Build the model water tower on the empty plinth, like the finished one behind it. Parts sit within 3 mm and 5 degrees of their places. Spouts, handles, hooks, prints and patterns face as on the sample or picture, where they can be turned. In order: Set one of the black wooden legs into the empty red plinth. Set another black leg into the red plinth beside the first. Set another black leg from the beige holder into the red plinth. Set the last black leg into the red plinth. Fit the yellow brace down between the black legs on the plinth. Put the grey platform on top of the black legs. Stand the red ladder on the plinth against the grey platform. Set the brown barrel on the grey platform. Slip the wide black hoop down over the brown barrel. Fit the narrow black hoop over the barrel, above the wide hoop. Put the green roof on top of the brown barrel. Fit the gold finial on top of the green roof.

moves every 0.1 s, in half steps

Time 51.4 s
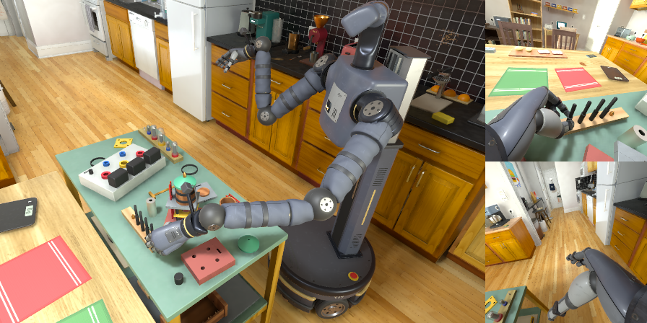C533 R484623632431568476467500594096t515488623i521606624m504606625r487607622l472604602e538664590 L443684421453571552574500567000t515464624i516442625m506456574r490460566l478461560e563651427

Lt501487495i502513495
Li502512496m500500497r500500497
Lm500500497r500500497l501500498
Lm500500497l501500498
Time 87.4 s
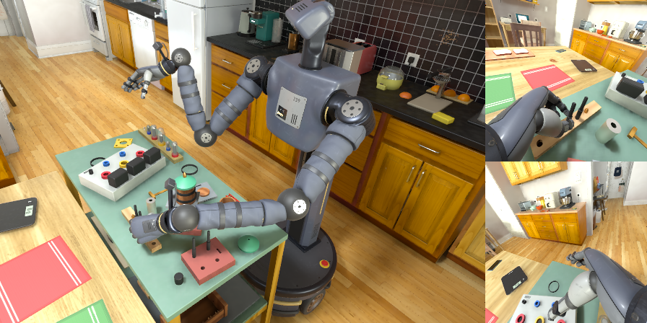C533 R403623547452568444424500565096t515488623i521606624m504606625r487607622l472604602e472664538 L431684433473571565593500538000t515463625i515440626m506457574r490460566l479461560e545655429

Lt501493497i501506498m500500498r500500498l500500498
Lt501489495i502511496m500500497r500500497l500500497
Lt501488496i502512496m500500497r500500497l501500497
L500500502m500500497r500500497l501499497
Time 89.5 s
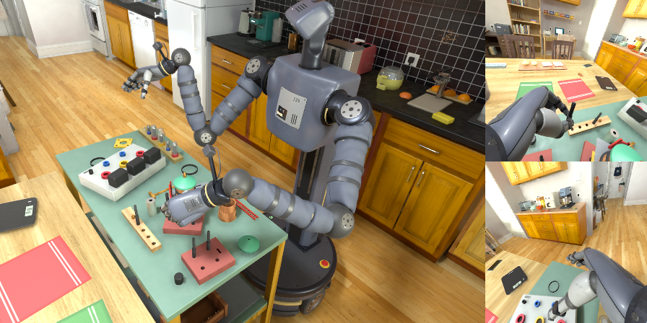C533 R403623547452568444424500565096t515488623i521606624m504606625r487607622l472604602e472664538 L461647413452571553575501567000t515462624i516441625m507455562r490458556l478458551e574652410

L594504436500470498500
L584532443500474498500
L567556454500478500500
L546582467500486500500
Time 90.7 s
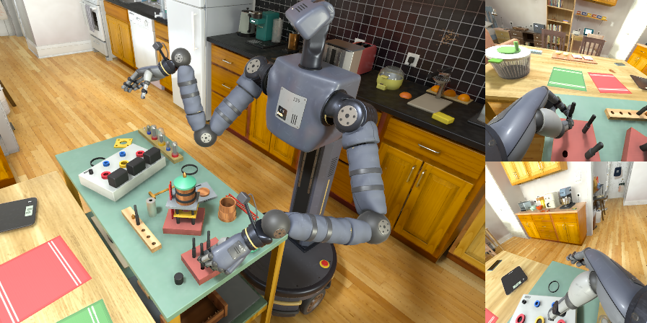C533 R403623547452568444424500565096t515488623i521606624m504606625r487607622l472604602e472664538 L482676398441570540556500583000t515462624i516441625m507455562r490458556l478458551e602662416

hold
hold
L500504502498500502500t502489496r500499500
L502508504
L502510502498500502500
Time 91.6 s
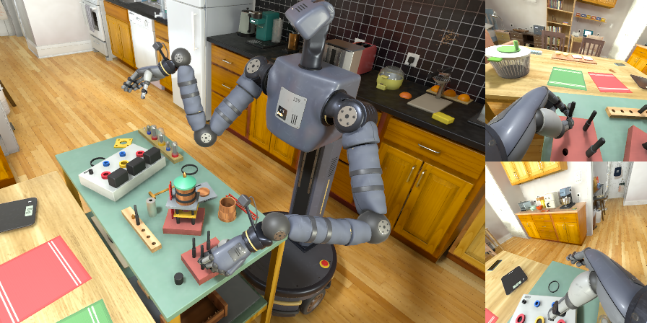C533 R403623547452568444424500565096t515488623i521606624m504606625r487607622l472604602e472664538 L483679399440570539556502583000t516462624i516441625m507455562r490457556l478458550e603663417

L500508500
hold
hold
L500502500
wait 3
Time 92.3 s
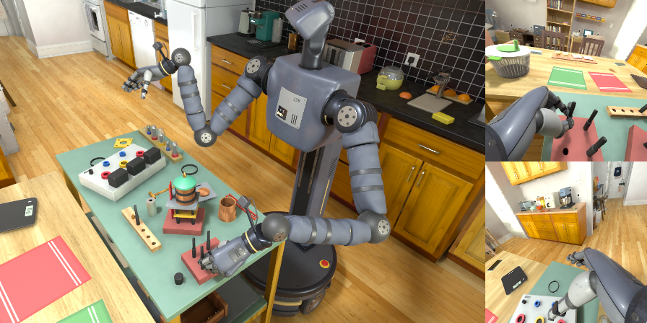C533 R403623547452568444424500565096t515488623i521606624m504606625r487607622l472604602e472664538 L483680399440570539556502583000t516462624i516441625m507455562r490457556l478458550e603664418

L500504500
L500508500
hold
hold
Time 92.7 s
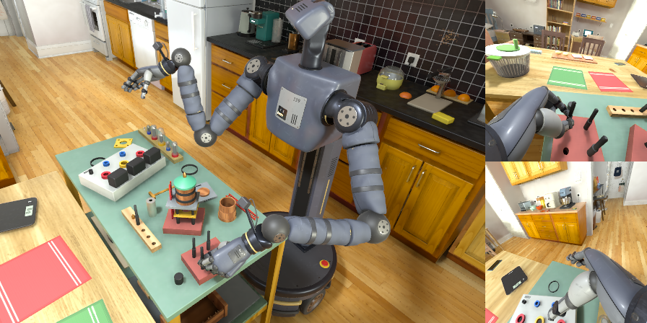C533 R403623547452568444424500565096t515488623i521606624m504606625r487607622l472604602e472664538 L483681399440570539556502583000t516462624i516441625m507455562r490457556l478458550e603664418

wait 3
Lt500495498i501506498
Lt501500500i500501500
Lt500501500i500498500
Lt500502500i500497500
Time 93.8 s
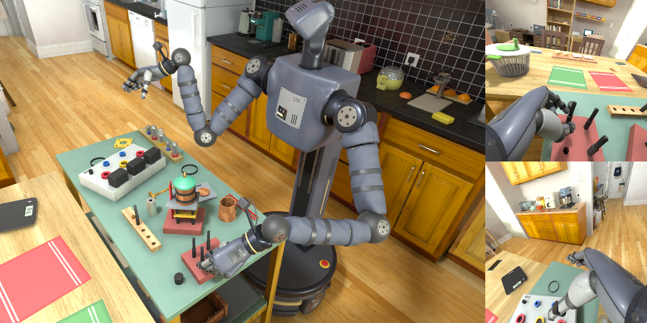C533 R403623547452568444424500565096t515488623i521606624m504606625r487607622l472604602e472664538 L483681399440570539556502583011t516471624i515434625m507456564r490458558l478459552e603664418

Lm500502505r500503504l501502504
Lm499499506r500502504l500501504
Lm499499505r500501505l501501504
Li500499500l500500503
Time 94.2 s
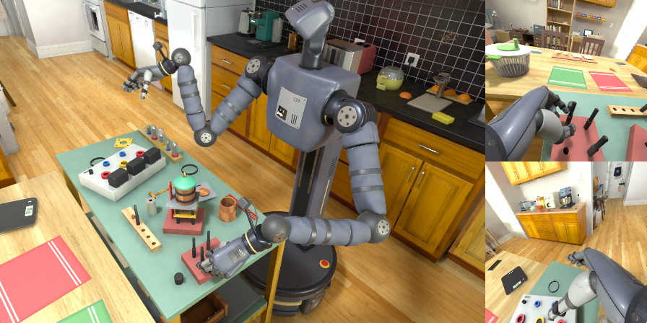C533 R403623547452568444424500565096t515488623i521606624m504606625r487607622l472604602e472664538 L483681399440570539556502583013t515473624i515433625m506457573r490460564l479461558e603664418

hold
Lm500500501r500500501
hold
L500494502i500501500
L500482502
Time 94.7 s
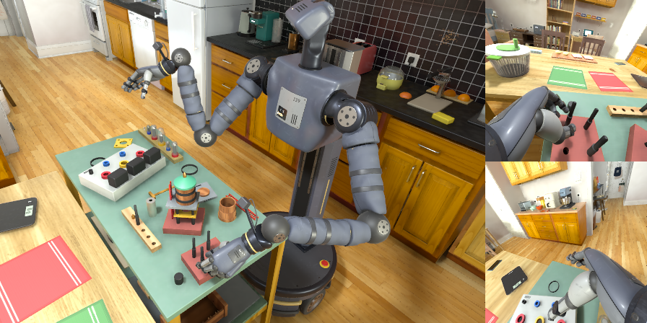C533 R403623547452568444424500565096t515488623i521606624m504606625r487607622l472604602e472664538 L482680399440570539556502583013t515473624i515432625m506457574r490460566l478461559e602664418

L500466500498502500500
L500452502496506498500
L498450508488514493500
L493462516477528489500
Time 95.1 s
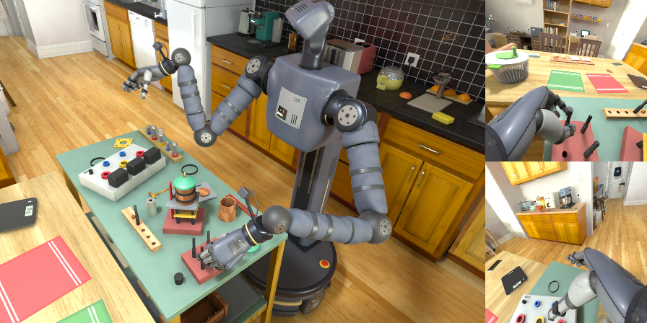C533 R403623547452568444424500565096t515488623i521606624m504606625r487607622l472604602e472664538 L482672399444573539560504580013t515473624i515433625m506457574r490460566l478461559e601660414

L491474521469538486500
L491484523467540484500
L490494525467540484500
L493502524469540484500
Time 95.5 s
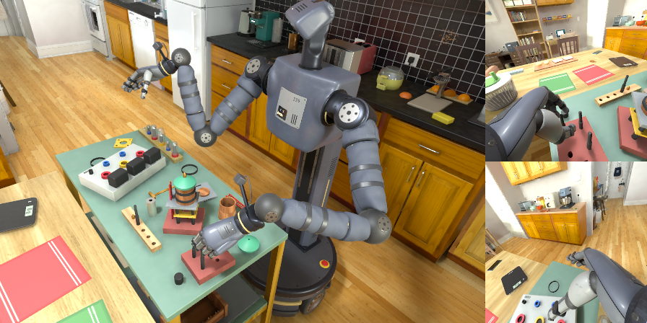C533 R403623547452568444424500565096t515488623i521606624m504606625r487607622l472604602e472664538 L481669404464587533581512557013t515473624i515433625m506457574r490460566l478461559e596653408

L493510520475534488500
L495520514482522493500
L500528508490512495500
L502526502
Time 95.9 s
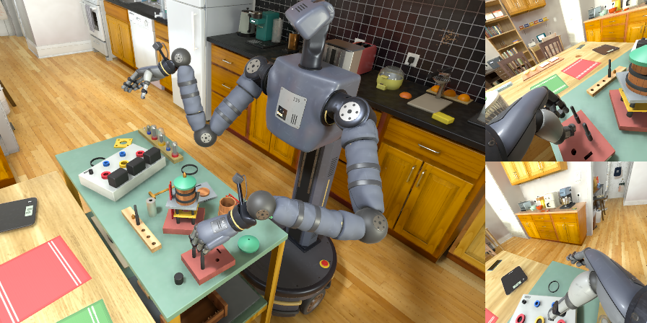C533 R403623547452568444424500565096t515488623i521606624m504606625r487607622l472604602e472664538 L481673407475593526591513540013t515473624i515433625m506457574r490460566l478461559e593652407

L502522500
L502522500
L502524500t500510500i500491500
L500522500t500515500i500485500
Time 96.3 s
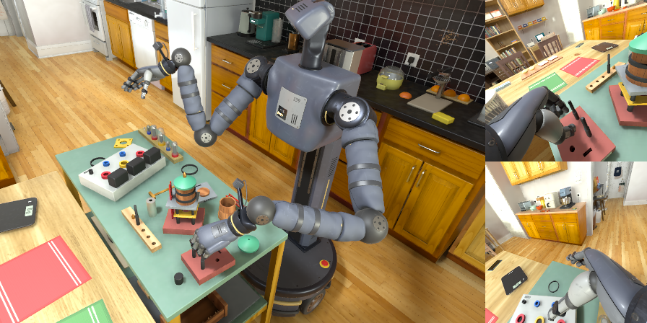C533 R403623547452568444424500565096t515488623i521606624m504606625r487607622l472604602e472664538 L481677407475593525591514540016t515475624i515431625m506457574r490460566l478461559e594653408

L500520500
hold
hold
Lr499500501
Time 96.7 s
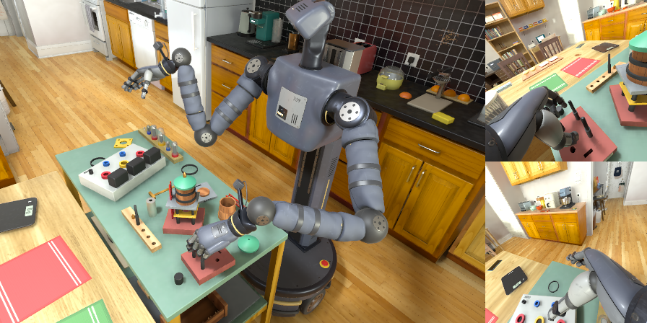C533 R403623547452568444424500565096t515488623i521606624m504606625r487607622l472604602e472664538 L481677407474594524591515539036t515488624i515418625m506457573r490460565l478461559e594653408

hold
Lm501500502
Lr500500502
hold
L502520502
L502522502
L502524502
hold
Lm500500501r500501502
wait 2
L502514502
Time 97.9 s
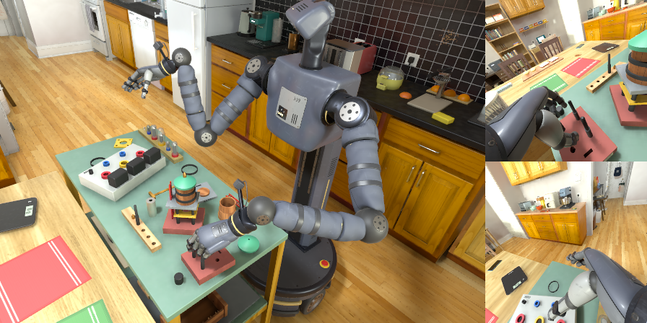C533 R403623547452568444424500565096t515488623i521606624m504606625r487607622l472604602e472664538 L481677407475594524591515539036t515488624i515418625m506457574r490460567l478461559e594653408

L502502502r500500501
L504478496m500500501
L511452489e505472482
L515430485r500499500
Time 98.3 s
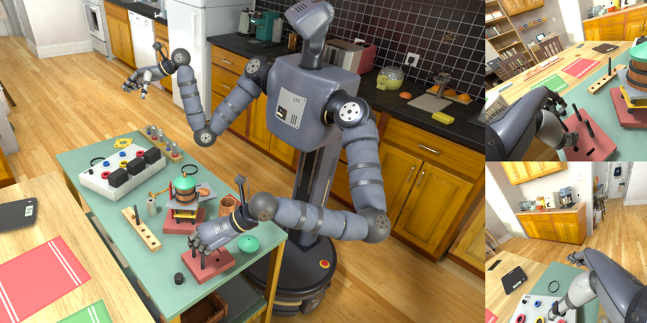C533 R403623547452568444424500565096t515488623i521606624m504606625r487607622l472604602e472664538 L482671405476594525591513540036t515488624i515418625m506457575r490460567l478461559e594651406

L517430483m500500499r500499499
L513448487
L509470490
L504486496
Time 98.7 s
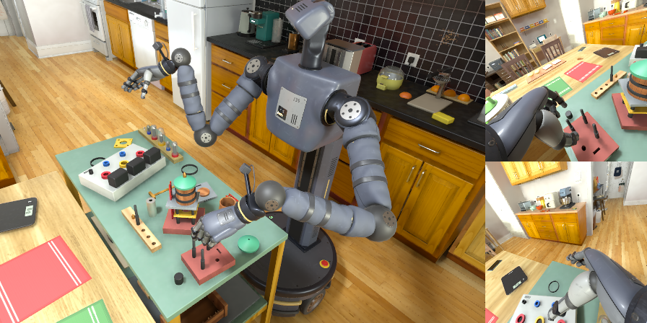C533 R403623547452568444424500565096t515488623i521606624m504606625r487607622l472604602e472664538 L485661403475593526591513540036t515488624i515418625m507457574r490459566l478461559e595645403

hold
L500498500
hold
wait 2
L492502506t500492500i500508500
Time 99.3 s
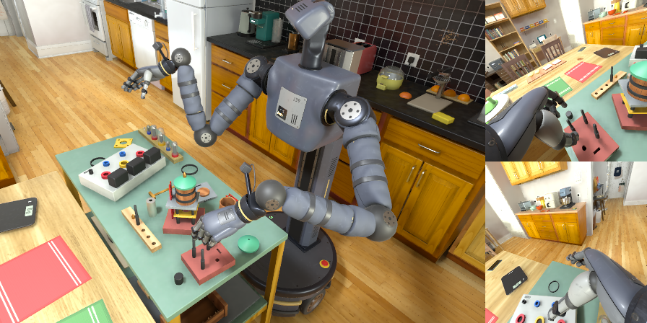C533 R403623547452568444424500565096t515488623i521606624m504606625r487607622l472604602e472664538 L485660403475593526591513540036t515488624i515418625m507457574r490459566l478461559e595645403

L479504511504502500500t500488500i500512500
L459508518508504498500t500488500i500512500
L440510526510506499500t500498500i500503500
L422514537512510499500t501488497i502512497m500500498r500500498l501500499
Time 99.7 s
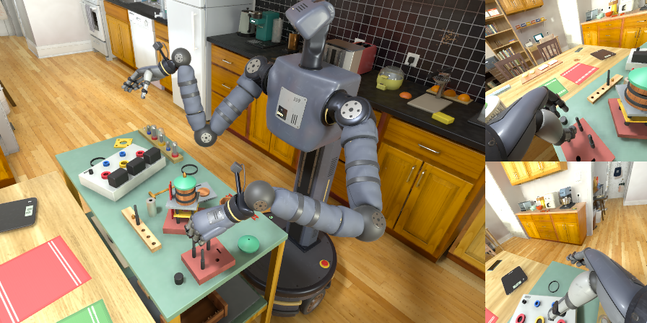C533 R403623547452568444424500565096t515488623i521606624m504606625r487607622l472604602e472664538 L477662407477592531592510538019t515477624i515430625m507457574r490459566l478461559e586647404

L407516545516512499500t500498500i500503500m499500500r500501500l501500500
L397518548518510499500t499498501m500500501
L395518550518510499500t500494499i500506499m500500499r500500499l500500499
L393518552518512499500t499501500i499499500m500500501r500499500l500500501
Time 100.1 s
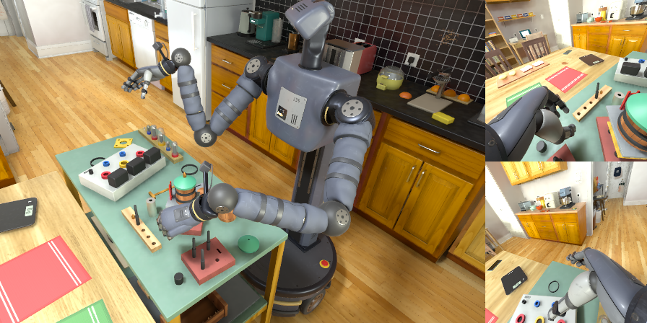C533 R403623547452568444424500565096t515488623i521606624m504606625r487607622l472604602e472664538 L456666417481588544595505531011t515472624i516435625m506457574r490460566l479461559e565648410

L393516550518512499500t500502500l500500501
L397520550518510501500r500500501
L405524550516508501500
L427532548512506501500
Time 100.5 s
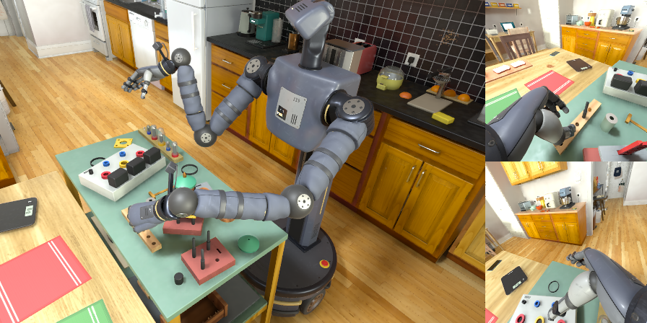C533 R403623547452568444424500565096t515488623i521606624m504606625r487607622l472604602e472664538 L434670428486581557597501523014t515474624i515433625m506457575r490460566l479461560e542643422

L451536543506504500500
L476532531
L489522517
L498514508
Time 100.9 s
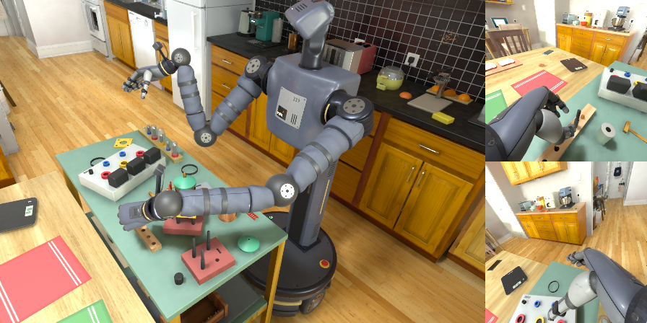C533 R403623547452568444424500565096t515488623i521606624m504606625r487607622l472604602e472664538 L427676435487579560598500521014t515474624i515433625m506457575r490460566l479461560e534642429

hold
hold
L500500498502500500500
hold
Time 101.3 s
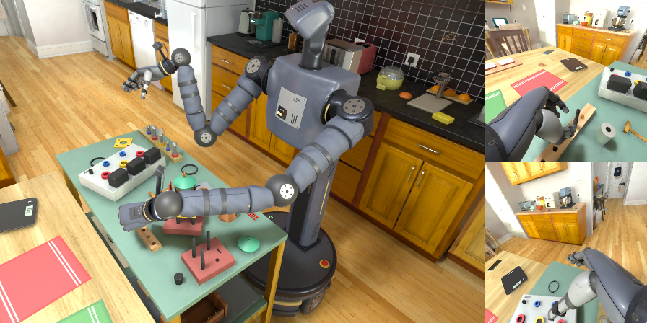C533 R403623547452568444424500565096t515488623i521606624m504606625r487607622l472604602e472664538 L427677435487579560598500521014t515474624i515433625m506457575r490460566l479461560e534642430

hold
hold
hold
L500506504
L497514510
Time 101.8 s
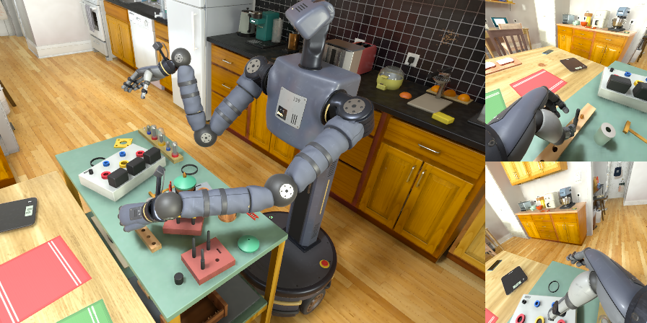C533 R403623547452568444424500565096t515488623i521606624m504606625r487607622l472604602e472664538 L427677436487578561598500521014t515474624i515433625m506457575r490460566l479461560e534642430

L495524518
L495528522
L497526520
L497520514
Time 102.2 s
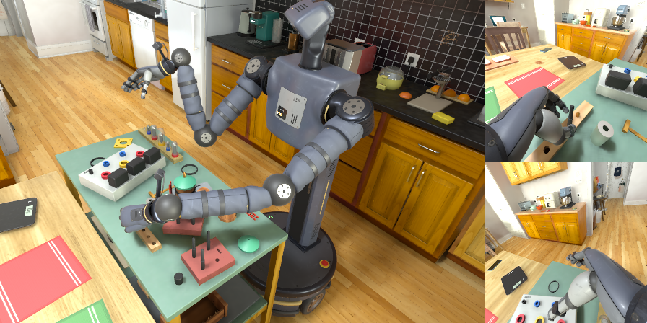C533 R403623547452568444424500565096t515488623i521606624m504606625r487607622l472604602e472664538 L426683440487578561598500521014t515474624i515433625m506457575r490460566l479461560e533644433

L500510506
L500502502
hold
Lt500496500i500503500
Li500504500
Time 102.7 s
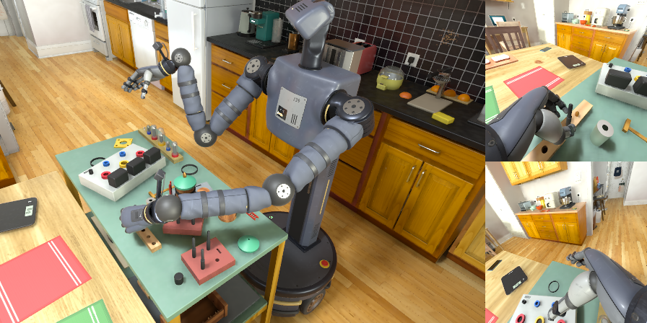C533 R403623547452568444424500565096t515488623i521606624m504606625r487607622l472604602e472664538 L425684440487579561598500521011t515472624i515434625m506457575r490460566l479461560e533645433

Lt500496500
Lt500497500i500504500
Lt500497500i500504500
Lt500497500i500504500
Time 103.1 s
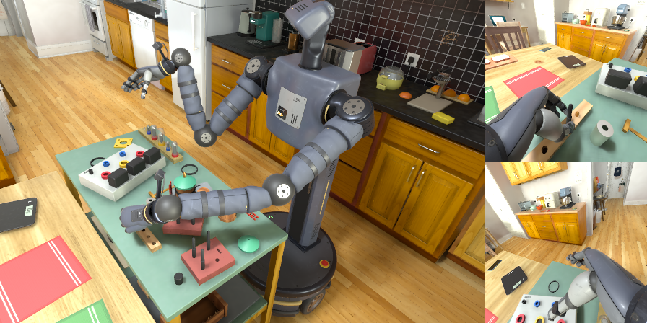C533 R403623547452568444424500565096t515488623i521606624m504606625r487607622l472604602e472664538 L425684440487579561598500521005t515468624i515439625m506457575r490460566l479461560e533645433

Lt500497500i501504500
Lt500497500i501504500
Lt500497500i501504500
Lt499500500i500501500
